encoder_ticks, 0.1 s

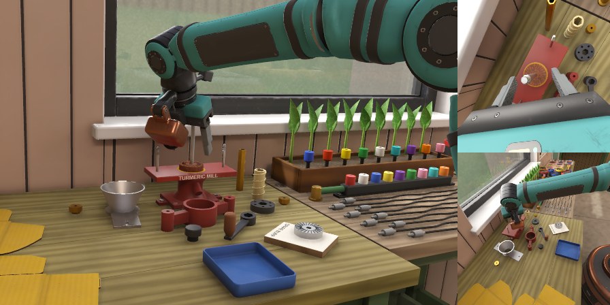R joints -24 19 82 -25 70 -107, 848 253 129, 32 -30 -90, -67 -74 0, 70. Camera -184 552 372, 91 -34 -23, -34 -94 7
1774,2259,2981,1759,2846,833,70

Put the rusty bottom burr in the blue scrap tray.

1774,2264,3016,1754,2809,852,70
